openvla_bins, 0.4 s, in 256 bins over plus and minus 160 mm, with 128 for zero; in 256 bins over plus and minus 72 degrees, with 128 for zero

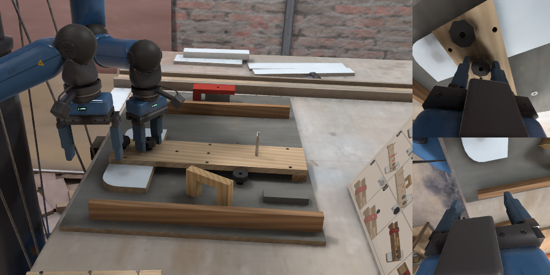R -228 30 944, 4 89 45, 100 -1 -8, 90. L -145 12 1160, -2 89 46, 62 -35 70, 46. Base. Camera 1411, 2 -89 -46

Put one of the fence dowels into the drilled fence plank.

128 128 128 128 128 128 245 128 124 126 128 128 128 128 128 128 128
